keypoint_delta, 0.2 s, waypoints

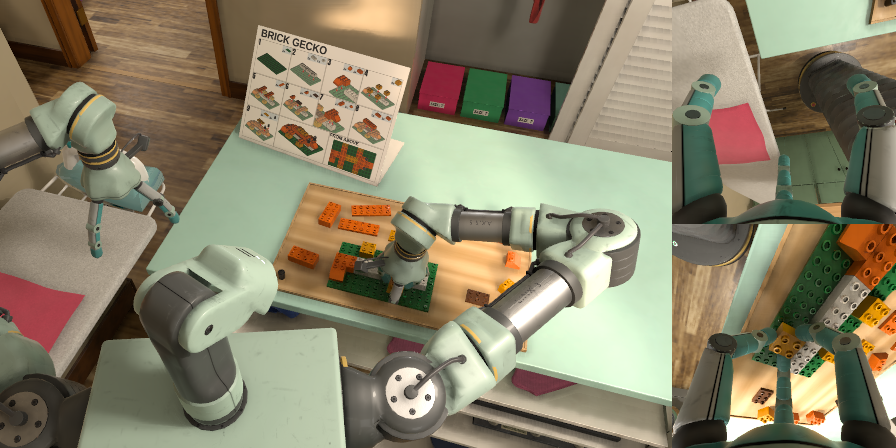R 139 914 614, -5 99 12, 27 -10 96, 28, tips 0 -18 145, 20 11 146, -21 12 146. L -370 735 635, 0 100 0, 100 0 7, 142, tips 0 82 147, 71 -41 147, -71 -41 147. Base. Camera 970, 1 76 65, 100 -2 0

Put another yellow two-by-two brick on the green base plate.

R497517493507498520497499492t500502499i480498491m522496490 L500500500
